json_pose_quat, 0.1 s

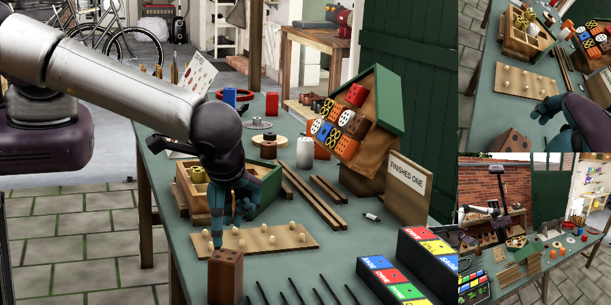R 365 -330 137, 0 0 -100, 49 87 0, 73, tips 15 3 124, 24 90 126, 6 90 125, -10 40 66, -21 39 59. Base. Camera 158 -1192 561, 23 92 -31, 97 -23 2
{"arm": {"position": [0.365, -0.330, 0.137], "rotation": [0.000, -0.254, -0.967, 0.001], "gripper": 0.073, "thumb": [0.015, 0.003, 0.124], "index": [0.024, 0.090, 0.126], "middle": [0.006, 0.090, 0.125], "ring": [-0.010, 0.040, 0.066], "little": [-0.021, 0.039, 0.059]}, "base": [0.000, 0.000, 0.000]}

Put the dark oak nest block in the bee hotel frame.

{"arm": {"position": [0.365, -0.329, 0.134], "rotation": [0.000, -0.256, -0.967, 0.001], "gripper": 0.071, "thumb": [0.015, 0.005, 0.124], "index": [0.024, 0.088, 0.126], "middle": [0.006, 0.088, 0.125]}}
